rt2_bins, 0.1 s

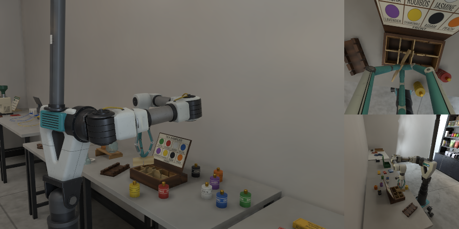R 501 -1 145, 3 -2 -100, -55 -84 0, 1, tips 0 -10 199, 5 4 199, -4 4 199. Base. Camera -657 -987 610, 81 56 -16, 57 -82 1

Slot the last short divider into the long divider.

0 131 113 128 128 128 142 252 128 128 128 128 128 128 128 128 128 128 128 128
